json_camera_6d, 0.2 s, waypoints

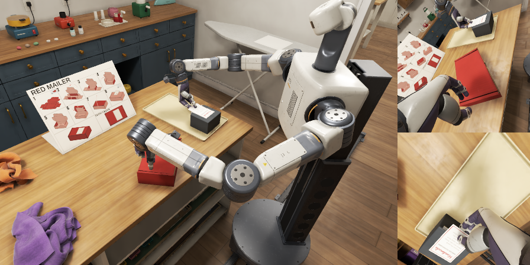R -25 -131 1392, 70 71 -8, -43 50 76, 0, tips 15 38 124, 23 50 125, 6 50 124, -10 40 59, -21 40 54. L -178 114 1000, -3 85 53, 17 52 -84, 24, tips 15 -27 124, 24 -66 125, 6 -66 125, -10 -40 66, -21 -39 60. Base. Camera 1683, 5 -77 -63
{"right": {"position": [-0.025, -0.131, 1.392], "rotation": [-0.575, 0.496, -0.651, -0.426, 0.498, 0.755], "gripper": 0.000, "thumb": [0.015, 0.038, 0.124], "index": [0.023, 0.050, 0.125], "middle": [0.006, 0.050, 0.124], "ring": [-0.010, 0.040, 0.059], "little": [-0.021, 0.040, 0.054]}, "left": {"position": [-0.178, 0.114, 1.000], "rotation": [0.986, -0.061, 0.158, 0.167, 0.523, -0.836], "gripper": 0.024, "thumb": [0.015, -0.027, 0.124], "index": [0.024, -0.066, 0.125], "middle": [0.006, -0.066, 0.125], "ring": [-0.010, -0.040, 0.066], "little": [-0.021, -0.039, 0.060]}, "base": [0.000, 0.000, 0.000]}

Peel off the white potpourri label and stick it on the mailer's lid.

{"right": {"position": [-0.021, -0.149, 1.376], "rotation": [-0.574, 0.496, -0.651, -0.427, 0.498, 0.755], "gripper": 0.001, "thumb": [0.016, 0.048, 0.121], "index": [0.022, 0.045, 0.123], "middle": [0.005, 0.047, 0.122], "ring": [-0.010, 0.041, 0.057], "little": [-0.021, 0.040, 0.053]}, "left": {"position": [-0.178, 0.114, 1.000], "rotation": [0.983, -0.072, 0.166, 0.179, 0.521, -0.835], "gripper": 0.024, "thumb": [0.015, -0.027, 0.124], "index": [0.024, -0.066, 0.126], "middle": [0.006, -0.066, 0.125], "ring": [-0.010, -0.040, 0.065], "little": [-0.021, -0.039, 0.060]}, "base": [0.000, 0.000, 0.000]}
